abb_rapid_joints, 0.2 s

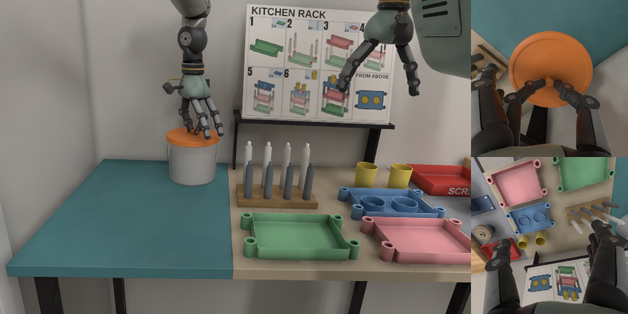R joints 127 -3 -115 108 -53 27 112, 404 75 313, 0 0 -100, 0 100 0, 126, tips 0 -75 145, 23 74 147, 0 74 147, -23 74 147. L joints 90 62 -109 75 -72 7 -24, 529 506 148, -2 -3 -100, 61 79 -3, 11, tips 0 15 145, 23 -86 141, 0 -13 147, -23 -86 141. Torso joints 892. Base. Camera -333 287 400, 93 10 -35, 13 -99 5
T_ROB_R: MoveAbsJ [126.9,-3.3,-115.0,108.2,-52.9,27.0,112.2], vmax, fine, tool0;
T_ROB_R: g_MoveTo 126.1;
T_ROB_R: Set_thumb [0.0,-75.3,145.1];
T_ROB_R: Set_index [23.0,73.6,146.7];
T_ROB_R: Set_middle [0.0,73.6,146.7];
T_ROB_R: Set_ring [-23.0,73.6,146.7];
T_ROB_L: MoveAbsJ [90.2,61.8,-109.3,74.7,-72.2,6.7,-23.8], vmax, fine, tool0;
T_ROB_L: g_MoveTo 11.0;
T_ROB_L: Set_thumb [0.0,15.4,145.0];
T_ROB_L: Set_index [23.0,-85.9,141.1];
T_ROB_L: Set_middle [0.0,-13.3,146.9];
T_ROB_L: Set_ring [-23.0,-85.7,141.0];
Set_torso [891.7];
Set_base [0.0,0.0,0.0];

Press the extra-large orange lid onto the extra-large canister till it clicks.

T_ROB_L: MoveAbsJ [90.2,61.8,-109.2,74.8,-72.1,6.6,-23.8], vmax, fine, tool0;
T_ROB_L: g_MoveTo 0.5;
T_ROB_L: Set_thumb [0.0,10.8,143.6];
T_ROB_L: Set_index [23.0,-86.0,141.0];
T_ROB_L: Set_middle [0.0,-6.2,144.5];
T_ROB_L: Set_ring [-23.0,-86.0,140.8];
Set_base [0.0,-0.1,0.0];
